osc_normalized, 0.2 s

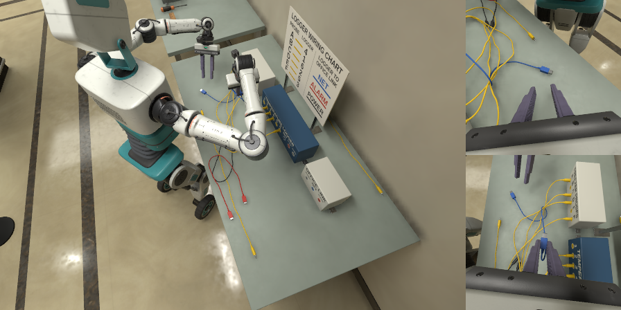R 384 -290 180, 26 29 -92, 74 -67 1, 16. L 481 7 59, -46 -19 -87, -38 92 0, 38. Base. Camera -229 -737 973, 35 32 -88, 57 -82 -7

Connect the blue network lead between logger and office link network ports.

[0.000, 0.000, 0.000, 0.000, 0.000, 0.000, 1.00, -0.011, -0.003, 0.000, 0.000, 0.000, 0.132, 0.30, 0.000, 0.000, 0.000]
